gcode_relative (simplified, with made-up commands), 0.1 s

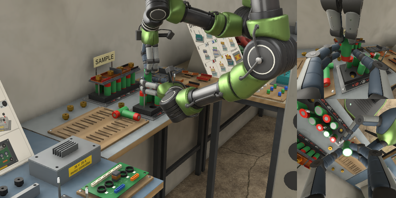R 406 -9 1030, 0 0 -100, -68 74 0, 17, tips 0 -17 145, 12 15 146, -12 18 146. L 396 -2 988, 87 -50 -1, -50 -87 0, 31, tips 0 24 145, 12 -24 146, -12 -24 146. Base. Camera -150 1258 1463, 37 -85 -37, -91 -41 2

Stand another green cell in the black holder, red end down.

T1 G91 G1 X-0.2 Y-2.9 Z0.0 A0.0 B0.0 C-0.5 S2.1
T1 M100 (middle) 0.0 -1.1 -0.1
T2 G91 G1 X-5.4 Y4.6 Z-0.9 A0.3 B1.0 C0.0 S33.7
T2 M100 (thumb) 0.0 1.1 1.0
